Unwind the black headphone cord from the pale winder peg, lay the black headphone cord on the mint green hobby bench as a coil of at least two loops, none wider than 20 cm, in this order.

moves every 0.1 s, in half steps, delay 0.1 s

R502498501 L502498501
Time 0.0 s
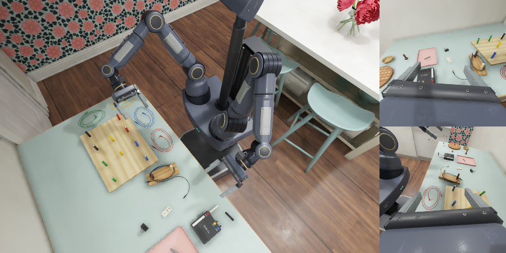C560 R431713390554549432431479430110e451653479 L517713304421540453457518588110e563638391

R502494501 L502494501
R502484501e500484500 L502484501e500484500
R502468501e500468500 L504468502e499466497
R502454501e500456500 L504456502e500456500
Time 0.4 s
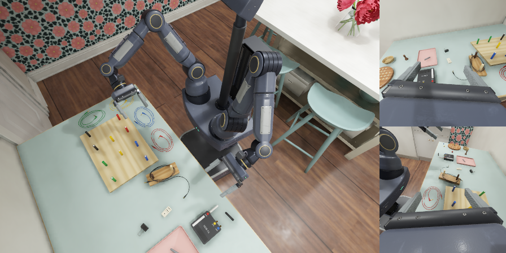C560 R431710390554549432431479430110e451652479 L517710304421540453457518588110e563637392

R504448502e504456502 L502448501e501458507
R504448502e504456502 L502448501e500460509
R502452501e502456501 L502452501e501458503
R502456501e500458500 L502456501e500458500
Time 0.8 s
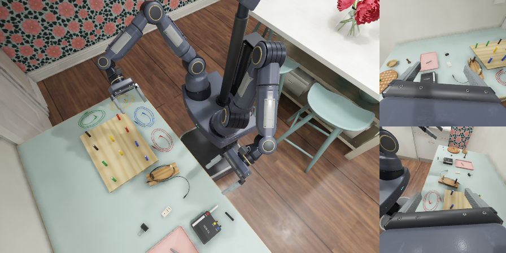C560 R431700390554549432431479430110e452642479 L517699304421540453457518588110e563628393

R502458501e500458500 L502458501e499458497
R502460501e500458500 L502460501e499458497
R502458501e500458500 L502460501e501458498
R502456501e500458500 L502456501e500458500
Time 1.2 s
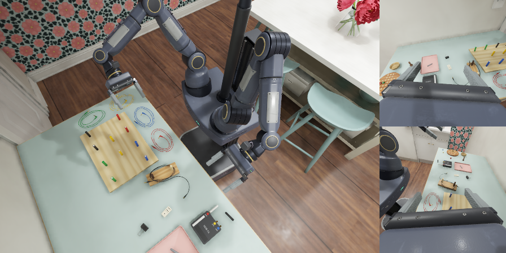C560 R431691390554549432431479430110e452633479 L517690304421540453457518588110e562619393

R502462501e498460499 L504462502e500458496
R504476502e496466500 L504474502e501462489
hold
R502498501
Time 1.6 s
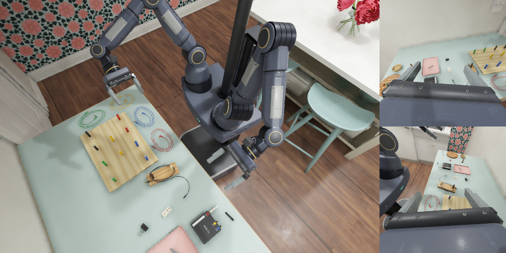C560 R431684390554549432431479430110e451625479 L517684304421540453457518588110e563610392

hold
hold
hold
hold
L500502504498502499500
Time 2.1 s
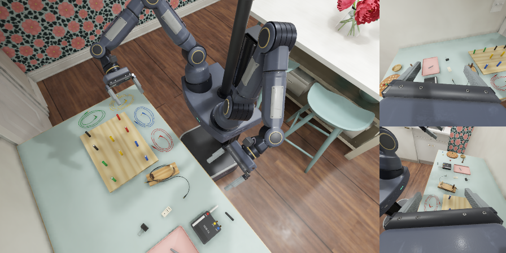C560 R431685390554549432431479430110e451624479 L517684304421540453457518588110e563610391

L495508509498506495500
L492518514499512490500
L488526521499518486500
L486534526496524482500
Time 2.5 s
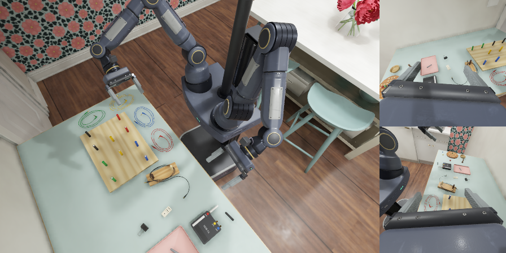C560 R431685390554549432431479430110e451624479 L516687306421543458463521591110e563610390

L482540533494530478500
L481548542494536474500
L484554550493542471500e495498472
L486558554491550470500e493498467
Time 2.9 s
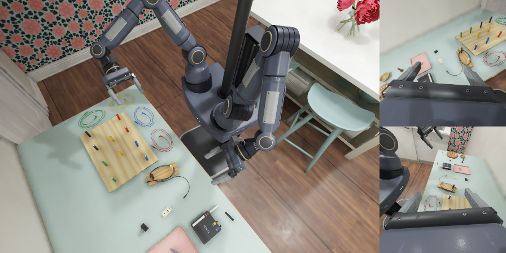C560 R431685390554549432431479430110e451624479 L512697314421556475490530595110e564610386

L491564561490556469500e498500462
L498564565487564470500e502502460
L506562567484570471500e501502457
L513562568484576471500e500504454
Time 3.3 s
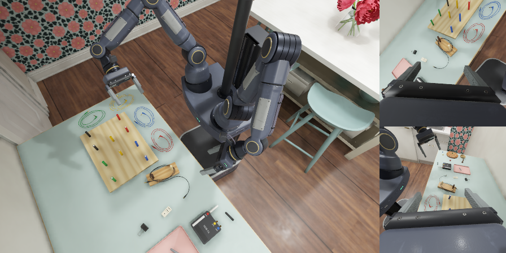C560 R431685390554549432431479430110e451624479 L510710327430572502539535585110e563610378

L520560568482582474500e499506452
L529558564482588479500e500508450
L537556557481596480500e500510445
L540550547481602485500e500514445
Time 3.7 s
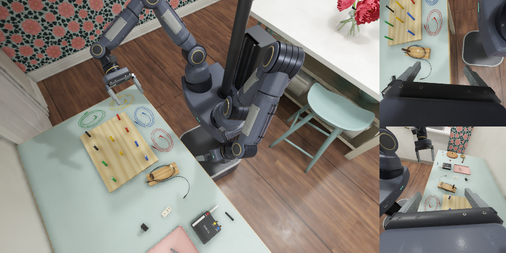C560 R431685390554549432431479430110e451624479 L515724341455585528586533539110e563611368

L542544536482604490500
L541542525482606495500
L537540511482610499500
L531538501484614505500e500522441
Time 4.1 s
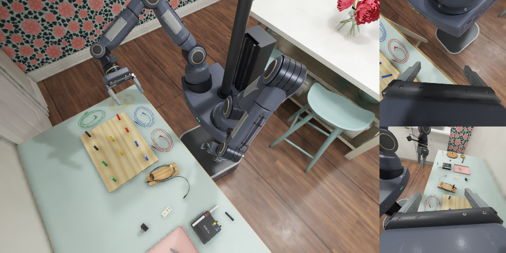C560 R431685390554549432431479430110e451624479 L522733348484591538591529471110e562614356

L521534491486614508500e503526440
L516534484489618512500e503532436
L507534479494620515500e503540431
L502536476500624516500e507550424
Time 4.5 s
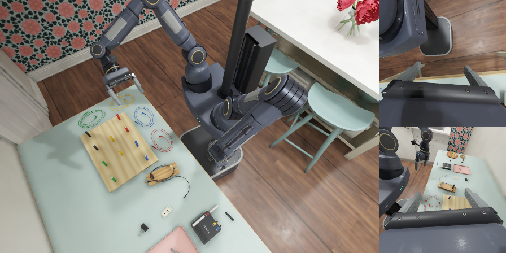C560 R431684390554549432431479430110e451624479 L527742345511595529523527406110e562620343

L494536469502626517500e511560422
L482534463501620519500e515564426
R501498503 L470534459499614522500e520570431
L458530456495608525500e523574437
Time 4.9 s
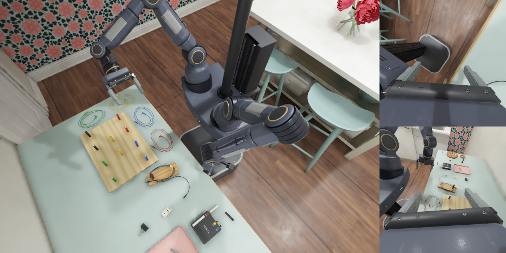C560 R431685390554549432431479430110e451624479 L525749339519596518445526421110e564632327

L448524453489600524500e523572446
L441518449485594524500e526576453
L437510449480584523500e528576461
L435502448476574523500e527574467
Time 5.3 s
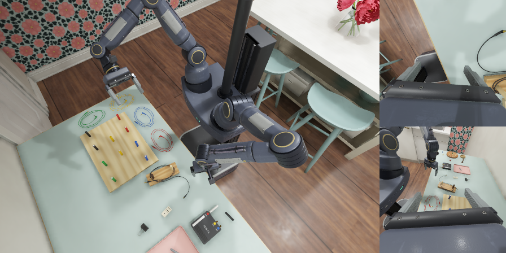C560 R431685390554549432431479430110e451624479 L514755329509600501402509482110e569649314

L435494448474566522500e528570474
L439488448473556520500e525566479
L446482450470550518500e525566484
L452478451469542515500e520560488
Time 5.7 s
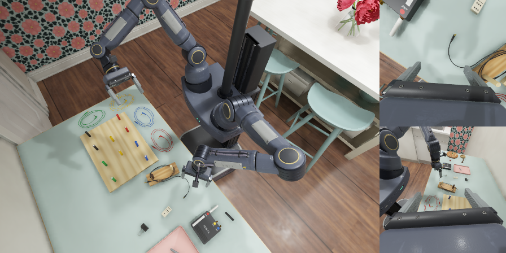C560 R431684390554549432431479430110e451624479 L498754316486597481407494537110e575664308

L460476456473532512500e520552493
L466474458474526511500e519546494
L475476463476522510500e517544498
L481478469480516507500e510536499
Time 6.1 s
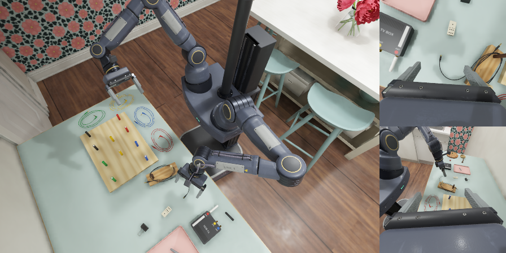C560 R431684390554549432431479430110e451624479 L490749307472590468419496559110e579675307

L486482476484510505500e508526498
L491486484486508504500e507518499
L496490491e504510500
L499494497497502501500e503506499
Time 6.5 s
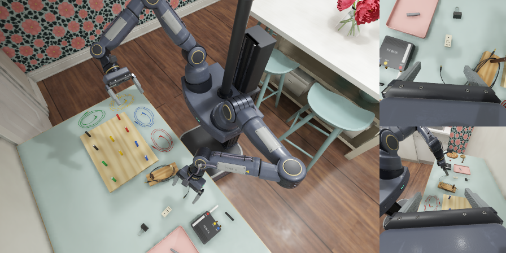C560 R431684390554549432431479430110e451624479 L487745301466585460424500566110e582681306

hold
hold
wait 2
L501498503
hold
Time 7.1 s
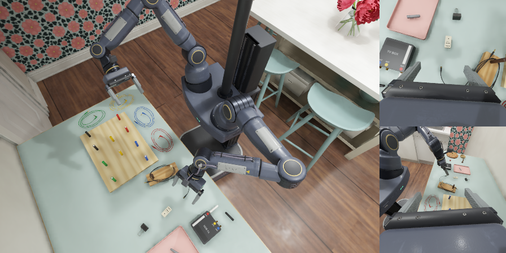C560 R431684390554549432431479430110e451624479 L487745301465585460425500566110e582682306

L502496505
hold
hold
hold
L500520500500500500460
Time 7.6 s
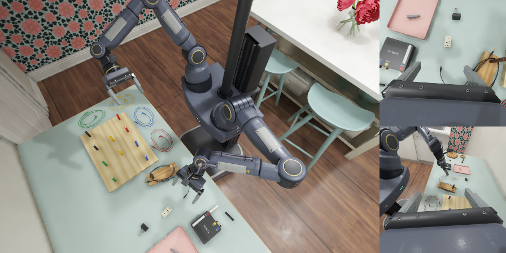C560 R431684390554549432431479430110e451624479 L487745302465585460425500566110e582682306

L501542498499498502460
L499552497499498502460e494546494
L499550497e496546495
L501544498500498500500e493536496
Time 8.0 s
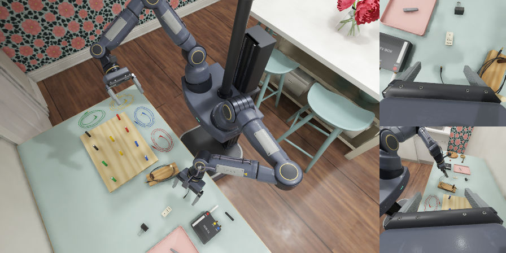C560 R431685390554549432431479430110e451624479 L486754301465585460424500565102e581687306

L501532498500498500460e495526497
L500516500500500500460
L501504503500500500469
hold
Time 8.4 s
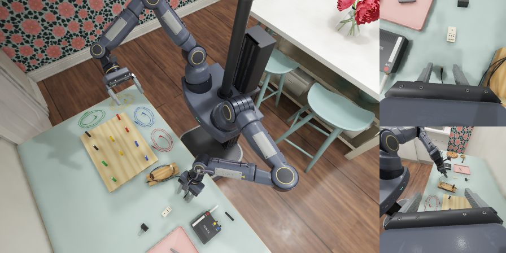C560 R431685390554549432431479430110e451625479 L486760300466585460424500565044e581694305

L501498503
hold
L500500500
L500504500
L502506501
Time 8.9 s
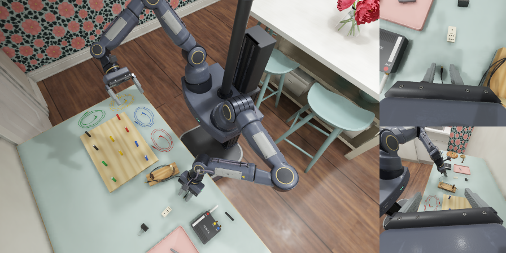C560 R431684390554549432431479430110e451625479 L486760300466585460423500564035e580694305

L501508503
L501508503
L501508503
L502508501
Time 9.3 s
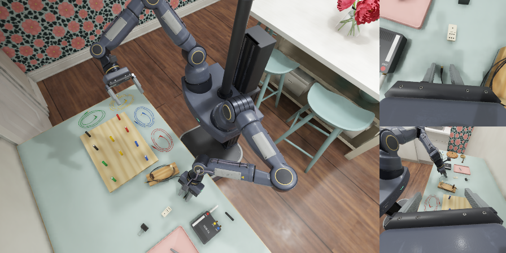C560 R431684390554549432431479430110e451625479 L486762300466585460424500564035e580695305

L501498503
L502498501
hold
hold
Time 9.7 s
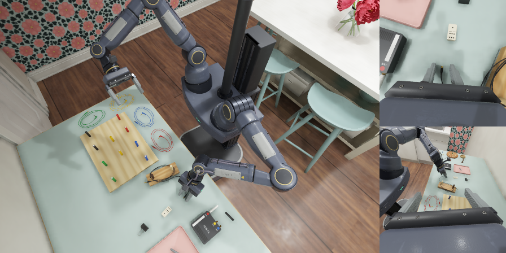C560 R431685390554549432431479430110e451625479 L486762300466585460424500564035e580695305

hold
hold
L501498503500500500465
hold
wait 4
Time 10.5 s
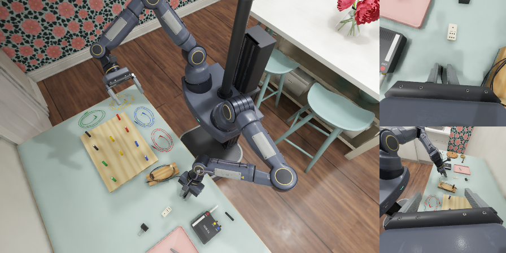C560 R431684390554549432431479430110e451625479 L486762300466585460424500564013e580695305

hold
hold
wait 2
L502476513492502507500
L504454523484504512500
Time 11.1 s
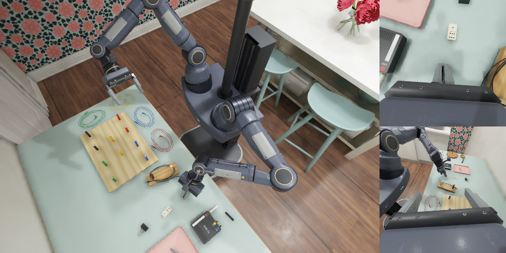C560 R431684390554549432431479430110e451625479 L486762301465584459424500564005e580695305

L502440529480504516500e519494508
L500434530477504517500e515502506
L490430526478504520500e508502502
L482434520479504518500e496500495
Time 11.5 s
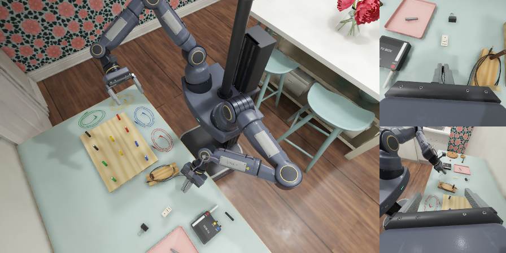C560 R431684390554549432431479430110e451625479 L486749306454572449426501567005e584693307

L470436509481504517500e483500493
L457438499484504516500e471498486
L441438491486506513500e455488482
L432440483487506511500e444484481
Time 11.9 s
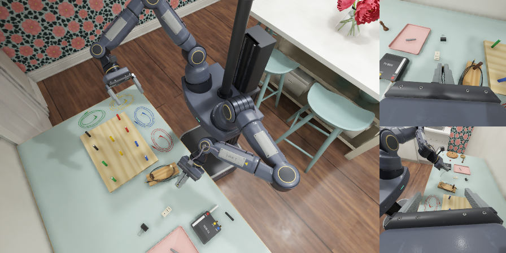C560 R431684390554549432431479430110e451624479 L479735307444559442428500569005e581693305

L423440483490506510500e438482480
Re500502500 L420438488492506510500e434482482
L422438501493506508500e429484484
L425440516493506508500
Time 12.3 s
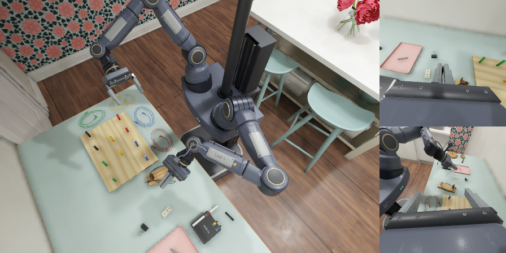C560 R431685390554549432431479430110e451624479 L462723304438551441431500572005e568688301

L433438534495508509500
L440438551496508507500e422474496
L454440568496506507500e420474500
L466442579496506507500e423472503
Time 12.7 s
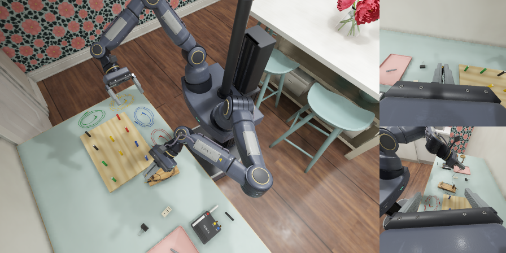C560 R431685390554549432431479430110e451625479 L447710312432546442435499576005e552684299

L481442585499506506500e429466509
L494444590500504504500e429462513
L510444590499502506500e432458520
L524446586497500505500e443434528
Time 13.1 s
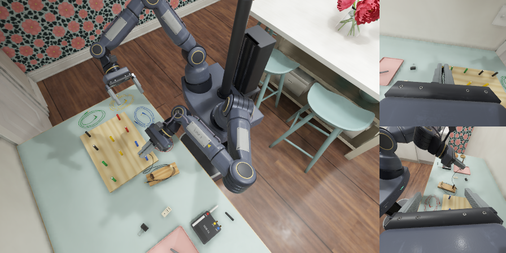C560 R431684390554549432431479430110e451625479 L444699329428542444437497578005e536676301

L536446579497498505500e463396546
L549444573495494504500e486370559
L561444559495492504500e517366569
L572440544494490506500e552368576
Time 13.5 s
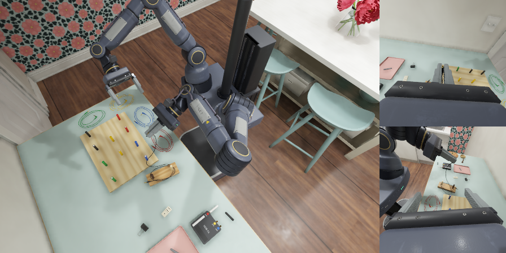C560 R431684390554549432431479430110e451625479 L453686347428537441436496577005e528656310

L581440519492488507500e594386574
L583442498490488506500e608428552
L582444472490486506500e599484511
L573446451490486506500e588524480
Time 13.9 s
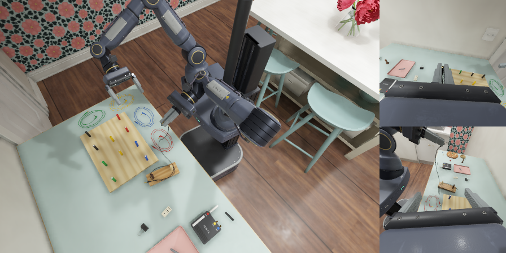C560 R431684390554549432431479430110e451625479 L468675351431530435431497572005e545633324

L561448435490486506500e578546465
L554446427487484507500e581552469
L541444417487484507500e576556473
L526442411487486507500e564558476
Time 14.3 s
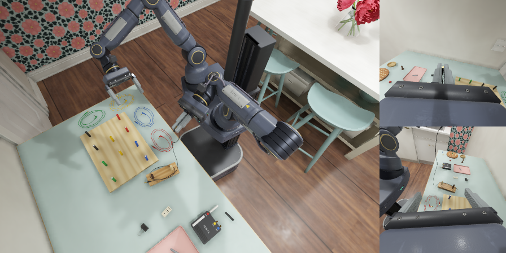C560 R430685390554549432431479430110e451625479 L482662336437521425423499564005e562641318

L503442411488488505500
L486444413488490505500
L468446421489492508500
L454446427489496508500
